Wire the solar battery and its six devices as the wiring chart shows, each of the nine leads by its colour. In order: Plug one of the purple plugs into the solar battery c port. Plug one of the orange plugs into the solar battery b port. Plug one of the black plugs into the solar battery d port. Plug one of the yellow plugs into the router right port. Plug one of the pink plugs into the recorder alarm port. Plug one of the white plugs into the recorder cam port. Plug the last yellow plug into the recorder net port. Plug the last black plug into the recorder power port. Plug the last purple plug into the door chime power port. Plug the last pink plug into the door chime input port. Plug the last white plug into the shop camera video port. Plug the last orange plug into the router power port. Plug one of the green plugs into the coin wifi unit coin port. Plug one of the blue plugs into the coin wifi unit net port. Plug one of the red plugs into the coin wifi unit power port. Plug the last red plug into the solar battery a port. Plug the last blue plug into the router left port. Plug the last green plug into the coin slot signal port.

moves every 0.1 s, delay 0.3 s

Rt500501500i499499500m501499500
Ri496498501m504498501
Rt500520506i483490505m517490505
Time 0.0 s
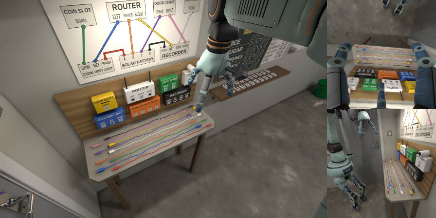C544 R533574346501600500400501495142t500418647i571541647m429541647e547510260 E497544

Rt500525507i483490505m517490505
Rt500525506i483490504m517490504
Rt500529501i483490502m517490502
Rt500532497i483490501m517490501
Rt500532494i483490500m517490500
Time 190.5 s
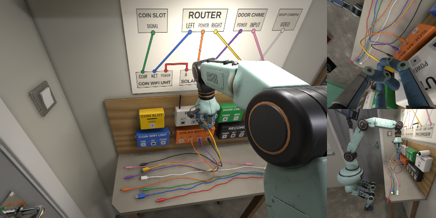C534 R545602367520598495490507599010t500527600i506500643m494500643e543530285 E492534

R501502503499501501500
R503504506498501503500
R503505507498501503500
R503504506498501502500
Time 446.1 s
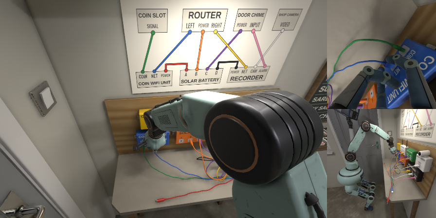C534 R485634365491595529489470595030t500528602i518510646m483509646e528531282 E492534

R501484491500499500500
R502483486500494499500
R503487484499489499500
R504494484498486498500
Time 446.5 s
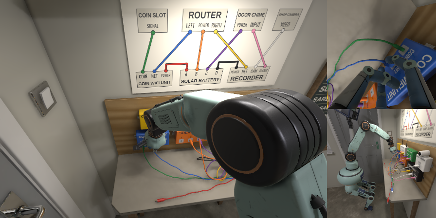C534 R485632364491595529489470595029t500529603i517510646m483509647e528530281 E492534

R504499484497484498500
R504501484497482498500
R505502484498482497500
R505502485499482497500
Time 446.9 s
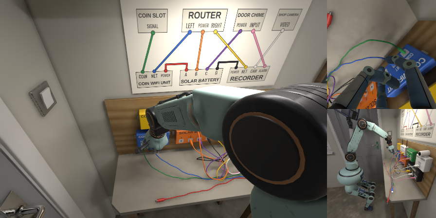C534 R487628357488596526472472592028t500529602i517510646m483509646e531525276 E492534

R504502485499482498500
R504503484498482497500
R504503485498482497500
R503503486498482498500
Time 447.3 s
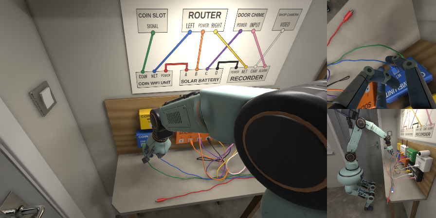C534 R489629350486597520447476581028t500529603i517510646m484509646e533523273 E492534

R504504486498483498500
R504505486498483498500
R503505487498482498500
R503506486499482498500
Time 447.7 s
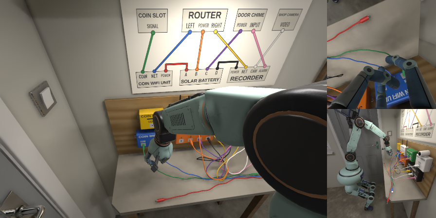C534 R490630343485598513426480564028t500529602i517510646m484509646e535522271 E492534

R503506486499482498500
R503506487499482498500
R503506487499482497500
R502507487499482497500
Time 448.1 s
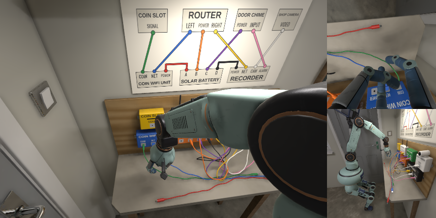C534 R492633337485599507411483542028t500529603i517510646m484509646e535521270 E492534

R502508487499482497500
R502509487499482498500
R502509487500482498500
R502509487500482497500
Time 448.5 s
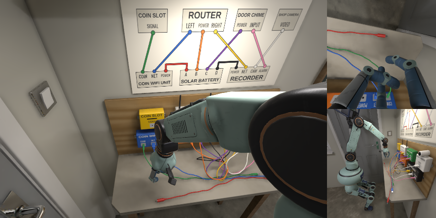C534 R493636331488599502402488516028t500529602i517510646m484509646e535521270 E492534

R502509488500482497500
R502509488500483498500
R502508489500484498500
R502506491501487498500
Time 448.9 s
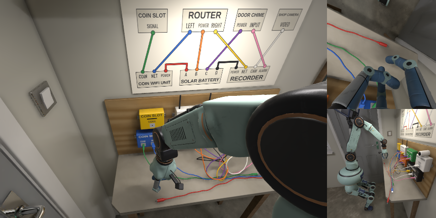C534 R494640326492600499401492488028t500529602i517510646m484509646e534521270 E492534

R501504493500492499500
R500502497500496499500
hold
hold
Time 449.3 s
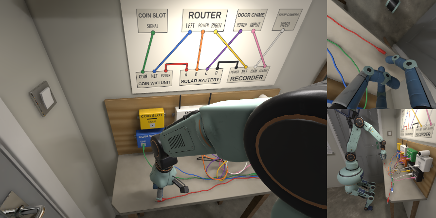C534 R495643321495600498406495467028t500529603i517510646m484509646e534521269 E492534

hold
R504508501
R508517503500499500500
R510525504
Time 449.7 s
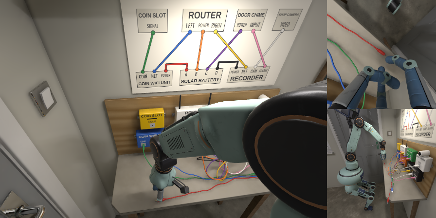C534 R495643321496600498407495465028t500529602i517510646m484509646e533521269 E492534

R511528504500498501500
R508525503
R505521502
R502515500
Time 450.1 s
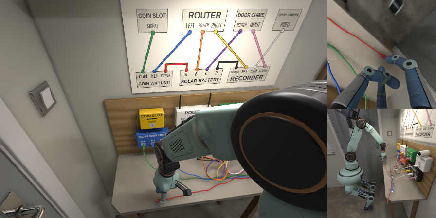C534 R498651322495600498407495464028t500529603i517510646m484509646e532523273 E492534

R500511500
R500506500
hold
Ri500500501
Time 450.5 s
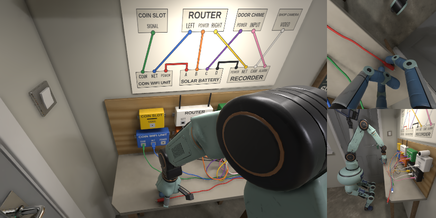C534 R500660323495600498407494463028t500529602i517510646m484509646e531527279 E492534

Rm499501501
Ri500499502
R500499499
R499498499m499501501
Ri502499500
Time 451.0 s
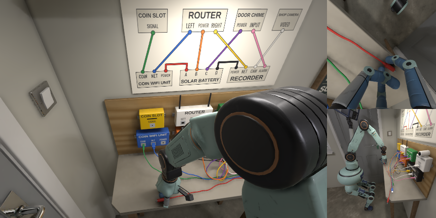C534 R500660323494600498407494463028t500529602i516510647m483509646e530528280 E492534

R500501500i501500499m501500500
Rm501499499
Ri500501499
hold
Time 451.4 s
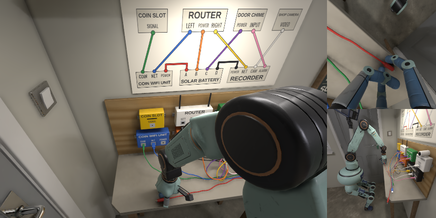C534 R500660322495600498407494463029t500529603i517509648m482510647e530528279 E492534

hold
R500499500
hold
hold
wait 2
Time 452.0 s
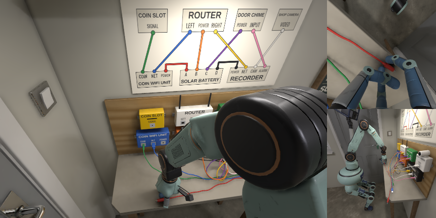C534 R500660322495600498407494463028t500529602i517509646m484509646e530528279 E492534

Ri496498500m503498500
Ri489494497m511494497
Ri489494497m511494497
Ri489494496m511494496
Ri492496497m508496497
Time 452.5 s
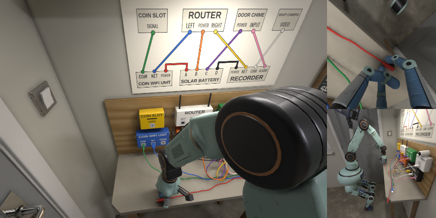C534 R500660322495600498407494463028t500529602i516509647m484509647e530528279 E492534

Ri488494494m512494494
Ri486495493m514495493
Ri484496490m516496490
Ri482499490m518498490
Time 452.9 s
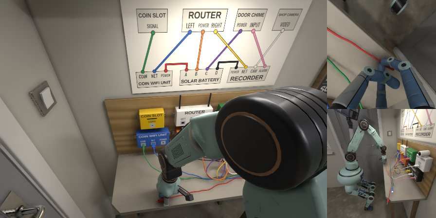C534 R500660322495600498407494463013t500529603i507503645m493503645e530528279 E492534

Ri481501489m519501489
Ri480502489m520502489
hold
hold
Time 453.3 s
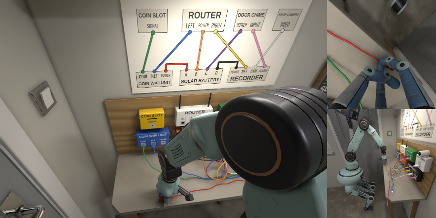C534 R500660322495600498407494463012t500529602i507500644m494500644e530528279 E492534

hold
hold
R500491501
R500482501500501500500
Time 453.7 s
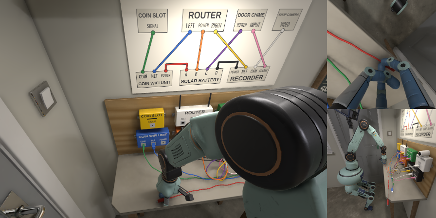C534 R500660322495600498407494463012t500529603i507503645m494503645e530528279 E492534

R500476502500505500500
R499475504500509500500
R499479506500513501500
R499484507500517501500
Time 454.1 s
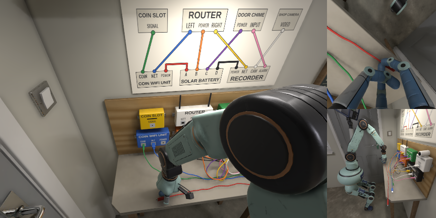C534 R500656323495600498407494463012t500529602i507503645m494503645e532526277 E492534

R500488507499518500500
R499488508499518500500
R499489508500517500500
R499489508500518500500
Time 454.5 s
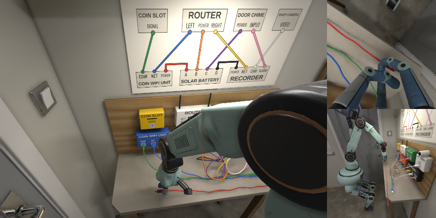C534 R500647325493600499402493481012t500529603i507503645m494503645e534523272 E492534

R499489508500518500500
R499489508500518501500
R499489509500518501500
R499489510500518500500
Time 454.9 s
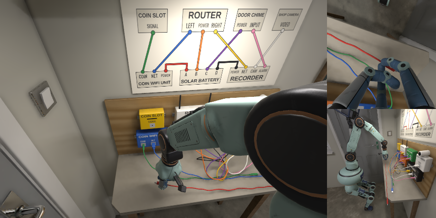C534 R500642328494600501401493509013t500529602i507503645m494503645e535522271 E492534

R499490510500517500500
R499490510500518500500
R499490511500518500500
R499491511500518500500
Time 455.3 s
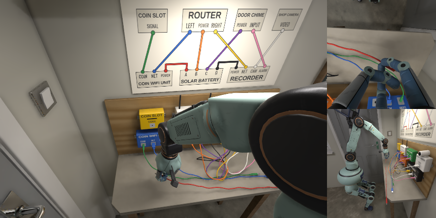C534 R499637332493600503407493535013t500529602i507503645m494503645e535521270 E492534

R499492510500518500500
R498493511501518501500
R498496511500517501500
R499497512500518500500
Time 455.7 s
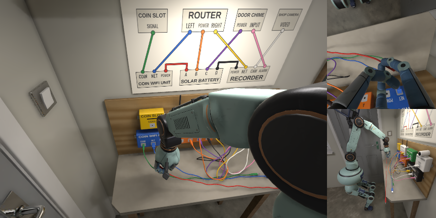C534 R499633337494600504420493559012t500529603i507503645m494503645e535521271 E492534

R499500512500518500500
R498502511501517500500
R499503511501517500500
R498503512501518500500
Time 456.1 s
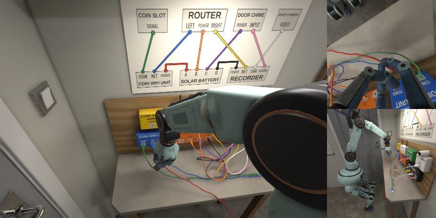C534 R498630342495600506439492579013t500529602i507503645m494504645e535522272 E492534

R498503513500518500500
R498503515500517500500
R498504522500515500500
R497504528501512500500
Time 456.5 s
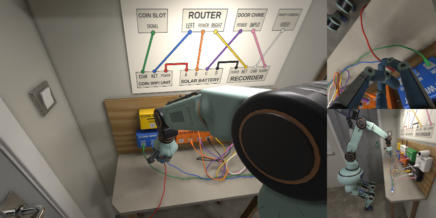C534 R498632347497600508462491592012t500529603i507503645m494504645e533525276 E492534

R496503528501507500500
R497502522501503500500
R498501512
hold
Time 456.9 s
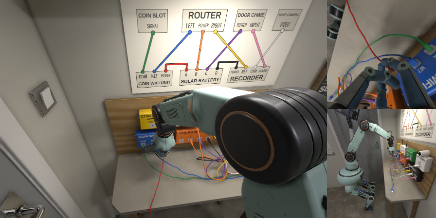C534 R496633356499600508484491598013t500529602i507503645m494504645e531530282 E492534

R500500500
hold
hold
R502502501
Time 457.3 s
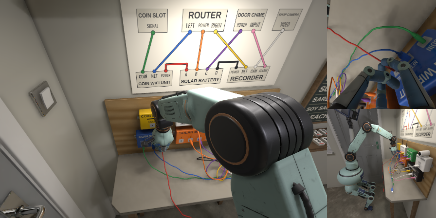C534 R495634362499600509487491599013t500529602i507503645m494504645e529533286 E492534

R504505503
R505507504
R504506504
R503505504
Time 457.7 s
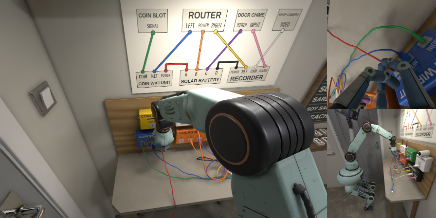C534 R496634363499600509487490599012t500529603i507503645m494504645e529533286 E492534

R502504504
R501502503
hold
hold
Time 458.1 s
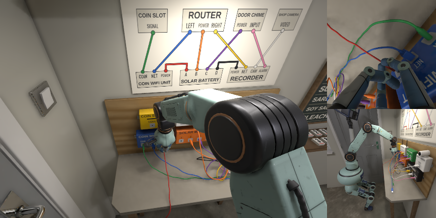C534 R498637364499600509487491599013t500529602i507503645m494504645e530535288 E492534

hold
hold
hold
R500501501
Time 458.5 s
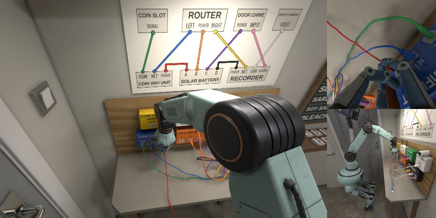C534 R498637365499600509487491599012t500529603i507503645m494504645e530535289 E492534

R501502503
R501502504
R501501504
R500499503502500500500
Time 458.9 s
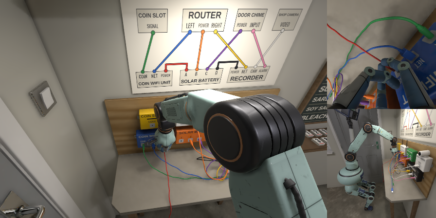C534 R498637365499600509487491599013t500529602i507503645m494504645e530535289 E492534

R499496502505500500500
R499494502507500501500
R499494502509500501500
R499494502510500501500t500499498i492499496m507498496
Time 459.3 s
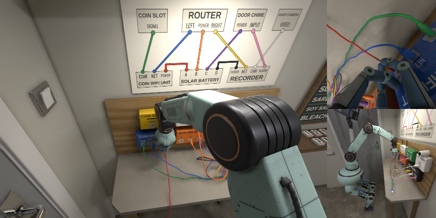C534 R498638366499599510487490599012t500529602i507503645m494503645e529536289 E492534

R499493502511500501500t500499497i487498492m512498492
R499495502509499501500i484500491m515499491
Ri480502489m519502489
R500499503
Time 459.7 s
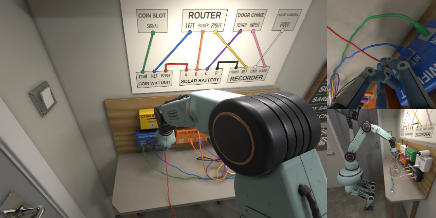C534 R498636367498598521487479597012t500528602i507500644m494500644e531532285 E492534

Rt500500501
hold
hold
R500499504
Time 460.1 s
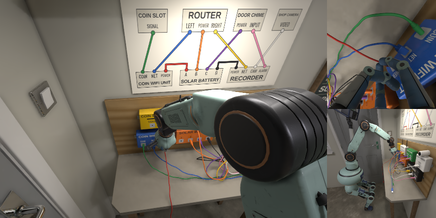C534 R498635367497596528486472595012t500528599i507498643m493498643e531530282 E492534

R499499505
R499499505
hold
hold
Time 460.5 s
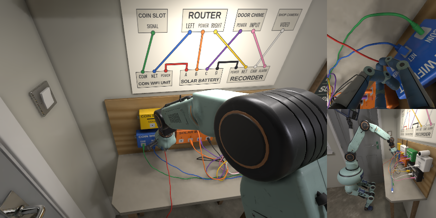C534 R498635367497596528486472595012t500528601i507498643m493498643e531530283 E492534

hold
R500499505
R499499506
R499499507
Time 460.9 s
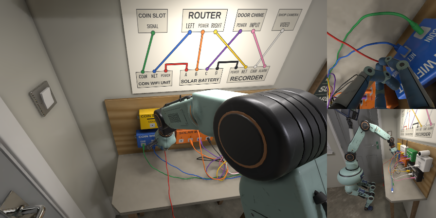C534 R497635368497596528486472595012t500528600i507497643m493498643e531530283 E492534

R499499508
R499499508
R499499508
R499499509
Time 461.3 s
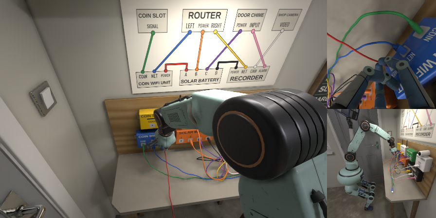C534 R497635369497596528486472595013t500528600i506496642m493497643e531531284 E492534

R499499510
R499500508
hold
hold
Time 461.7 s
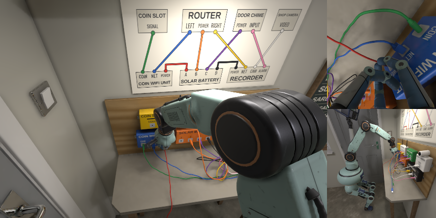C534 R497635370497596528486472595014t500528601i506494642m492495642e531531285 E492534

R500499501
R501499497
R501499494
R501499493
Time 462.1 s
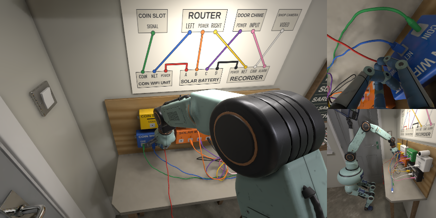C534 R497635371497596528486472595014t500528600i506494642m493495642e530532285 E492534

R501499495
hold
hold
Rt500500499i499500500m504499498
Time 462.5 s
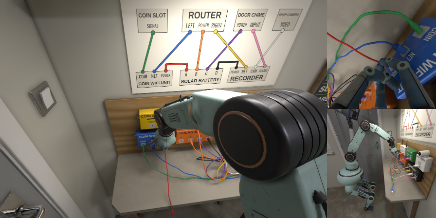C534 R497635368497596529486471595011t500528601i506501644m493502644e531530282 E492534

Ri507504499m493504499
Ri507504500
Rt500500501i507504499m493504499
Ri508506502m492505502
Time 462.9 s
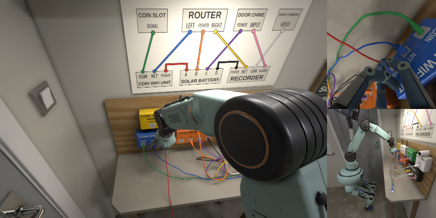C534 R498635367497596529486471595012t500528600i507502645m493503644e531530282 E492534

Rt500500502i505504502m496503503
hold
Ri500501502
Rt500500498i499500501m501500501
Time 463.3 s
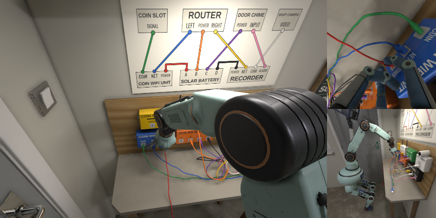C534 R498635367497596529486471595024t500528600i515507644m485507643e531530282 E492534

hold
hold
hold
hold
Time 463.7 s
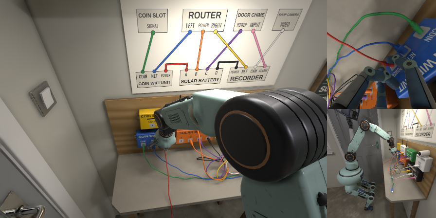C534 R498635367497596529486471595029t500528601i517510647m483509646e531530282 E492534

Rt500500501
Rt500500502
hold
Rt500500502
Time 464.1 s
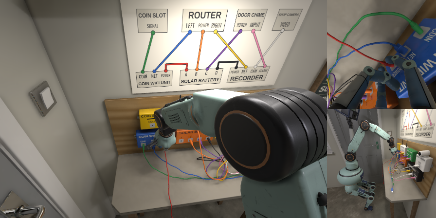C534 R498635367497596529486471595028t500528600i516509647m483509647e531530282 E492534

hold
hold
hold
hold
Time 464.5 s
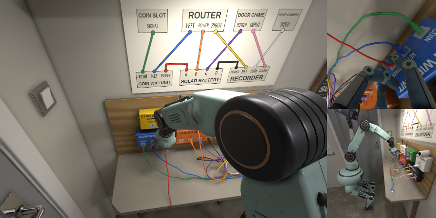C534 R498635367497596529486471595028t500528602i516509647m483509647e531530282 E492534

hold
hold
hold
hold
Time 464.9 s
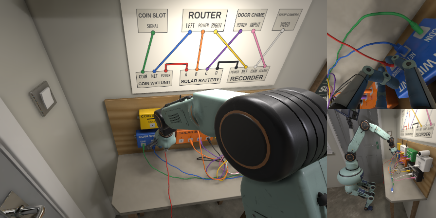C534 R498635367497596529486471595028t500528603i516509647m483509647e531530282 E492534

hold
hold
hold
hold
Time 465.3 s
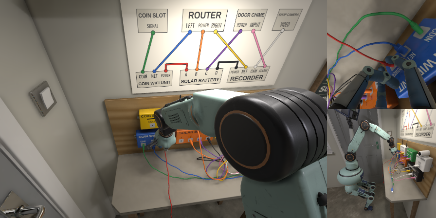C534 R498635367497596529486471595028t500528603i516509647m483509647e531530282 E492534

hold
hold
hold
hold
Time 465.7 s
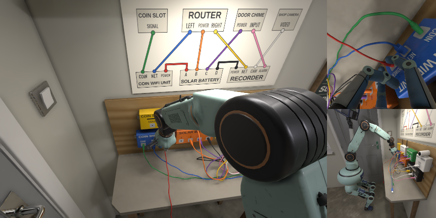C534 R498635367497596529486471595028t500528603i516509647m483509647e531530282 E492534

hold
hold
hold
hold
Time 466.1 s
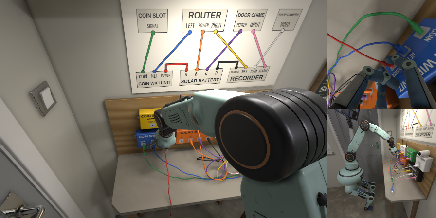C534 R498635367497596529486471595028t500528603i516509647m483509647e531530282 E492534

hold
hold
hold
hold
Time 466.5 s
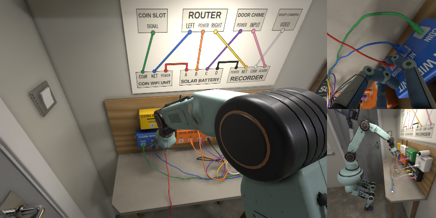C534 R498635367497596529486471595028t500528603i516509647m483509647e531530282 E492534

hold
hold
hold
hold
